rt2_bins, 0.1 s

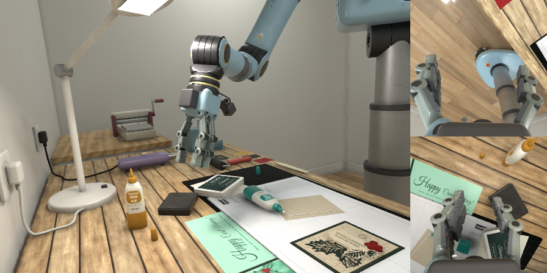R 478 -448 132, 32 -14 -94, -35 -94 2, 42. L 501 241 210, 0 0 -100, 0 -100 0, 104. Camera 983 -208 287, -91 -37 -19, -36 93 -7

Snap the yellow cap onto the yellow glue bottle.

0 140 122 117 126 122 121 176 128 128 128 128 128 128 0
